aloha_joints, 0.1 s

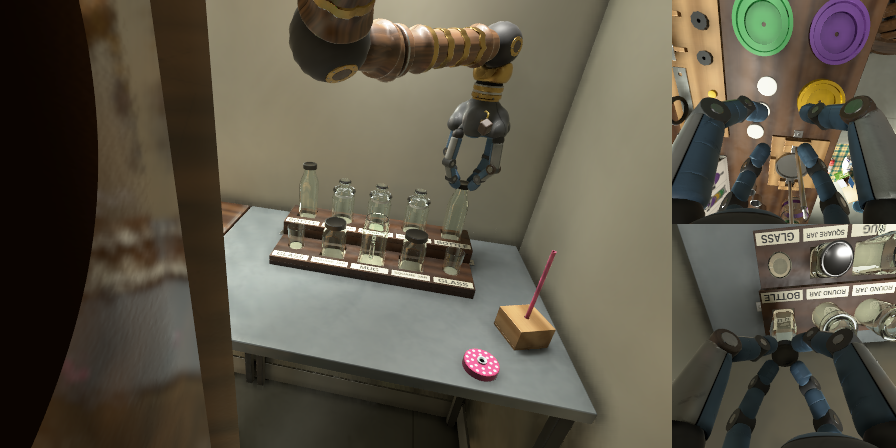R joints -21 56 77 80 -53 -95 -87, 725 -454 207, 0 0 -100, 83 56 0, 30, tips 0 -25 178, 27 -1 179, 0 25 179, -23 0 179. L joints 73 59 -104 108 56 -88 85, 575 354 167, 0 0 -100, -71 -71 0, 59, tips 0 39 179, 40 0 179, 0 -39 179, -39 0 179. Torso joints 510. Base. Camera -99 -190 493, 88 3 -47, 7 -99 7
[1.269, 1.032, -1.812, 1.887, 0.983, -1.534, 1.479, 0.30, 0.000, 0.039, 0.179, 0.040, 0.000, 0.179, 0.000, -0.039, 0.179, -0.039, 0.000, 0.179, -0.364, 0.971, 1.342, 1.390, -0.932, -1.655, -1.516, 0.15, 0.000, -0.025, 0.178, 0.027, -0.001, 0.179, 0.000, 0.025, 0.179, -0.023, 0.000, 0.179, 0.510, 0.000, 0.000, 0.000]

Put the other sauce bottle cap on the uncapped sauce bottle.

[1.269, 1.032, -1.812, 1.887, 0.984, -1.534, 1.479, 0.30, 0.000, 0.039, 0.179, 0.040, 0.000, 0.179, 0.000, -0.040, 0.179, -0.040, 0.000, 0.179, -0.364, 0.966, 1.344, 1.388, -0.925, -1.649, -1.516, 0.08, 0.000, -0.018, 0.175, 0.018, 0.000, 0.175, 0.001, 0.015, 0.174, -0.014, 0.000, 0.175, 0.510, 0.000, 0.000, 0.000]
